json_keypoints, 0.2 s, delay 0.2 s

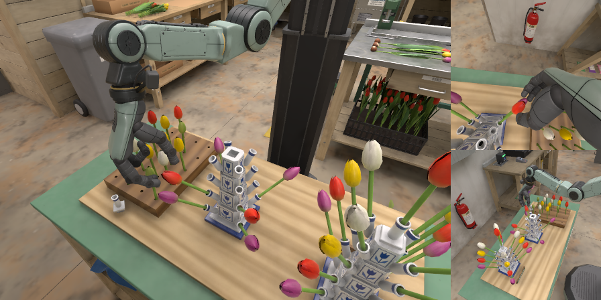R 738 -180 1043, -28 44 -86, 79 -41 -46, 41, tips 19 26 149, 30 87 150, 8 86 150, -14 48 80. Camera 1029 113 1431, -68 -32 -66, -41 91 -2
{"arm": {"points": [771.6, -232.5, 1145.8, 714.1, -167.6, 1057.3, 762.2, -192.4, 1029.0], "thumb": [19.0, 26.2, 148.6], "index": [30.4, 86.5, 150.1], "middle": [8.5, 86.3, 150.0], "ring": [-13.6, 48.2, 79.8]}}

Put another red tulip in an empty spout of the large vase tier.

{"arm": {"points": [741.4, -261.0, 1163.1, 690.5, -202.4, 1066.6, 738.0, -232.7, 1042.6], "thumb": [19.2, 26.0, 148.6], "index": [30.2, 86.5, 150.1], "middle": [8.4, 86.4, 150.0], "ring": [-13.6, 48.4, 79.4]}}
